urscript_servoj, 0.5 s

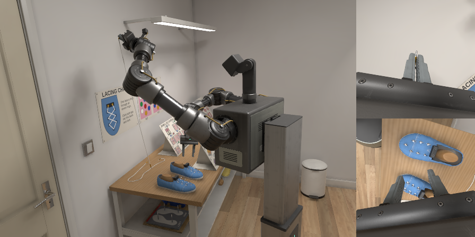R joints 97 11 -102 102 -71 1 46, 493 -36 221, 5 13 -99, 70 71 13, 50. L joints 134 31 -88 80 -35 -42 -119, 690 219 949, 94 -3 34, 25 -60 -76, 5. Torso joints 847. Base. Camera -529 1066 852, 68 -69 -25, -72 -69 -7
servoj([1.6846, 0.1876, -1.7795, 1.7789, -1.2367, 0.0162, 0.7968]) # right
rq_move(139) # right
servoj([2.3399, 0.5375, -1.5312, 1.3881, -0.6116, -0.7303, -2.0789]) # left
rq_move(244) # left
set_torso([0.847])
set_base([0.000, 0.000, 0.0000])

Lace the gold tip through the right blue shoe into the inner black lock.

servoj([1.6864, 0.1809, -1.7784, 1.7798, -1.2395, 0.0160, 0.8044]) # right
servoj([2.2482, 0.3819, -1.5706, 1.2223, -0.5144, -0.6076, -2.1434]) # left
rq_move(255) # left
set_base([0.000, 0.000, 0.0004])
